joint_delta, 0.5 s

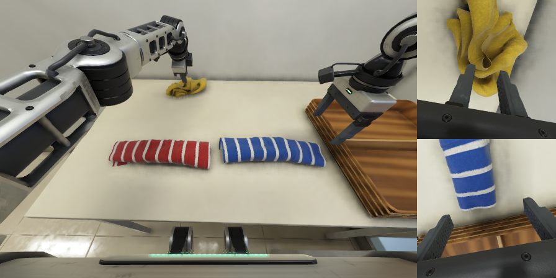R joints 126 71 -123 114 -80 86 -49, 385 -331 122, 1 -1 -100, 100 -3 1, 96. L joints 91 -4 -104 14 -85 62 -71, 718 105 91, 45 -1 -89, 89 -3 45, 31. Torso joints 334. Base. Head 0 52. Camera 116 0 400, 62 0 -78, 0 -100 0

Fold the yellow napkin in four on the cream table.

L489483504462503496479500
